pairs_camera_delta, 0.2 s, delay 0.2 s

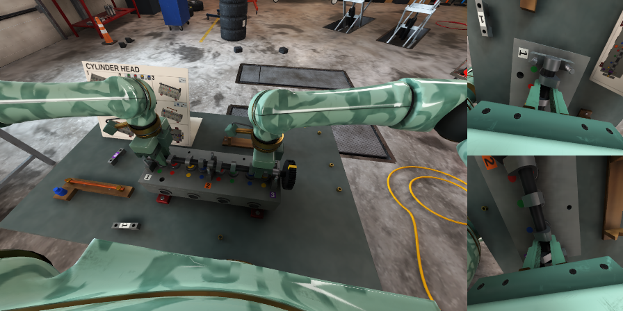R 74 44 459, 0 61 79, 15 -79 60, 19. L -213 9 484, -1 60 80, 15 -79 60, 19. Base. Camera 530, 0 -59 -80

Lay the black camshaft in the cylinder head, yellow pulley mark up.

R: position x=-2 y=+3 z=+2 rotation rx=-0.1 ry=+0.0 rz=+0.0 grip=-19 | L: position x=+0 y=+4 z=+4 rotation rx=+0.3 ry=+0.0 rz=-0.2 grip=-19 | base forward=+0 left=+0 turn_left=+0.0
